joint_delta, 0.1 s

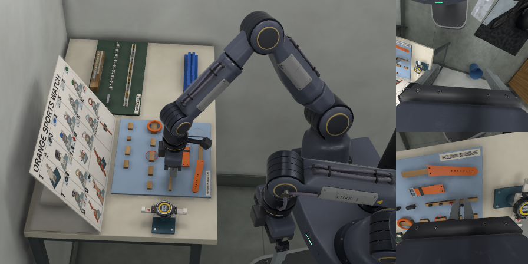R joints 0 38 2 94 -27 52 35, 502 -217 47, 0 0 -100, 30 95 0, 8. L joints -20 8 0 86 -19 93 19, 400 197 321, 0 0 -100, 0 100 0, 110. Torso joints 540. Base. Camera 763 766 1384, -21 -63 -75, -97 25 6

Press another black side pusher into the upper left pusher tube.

R448493470470534538643499 B500500500
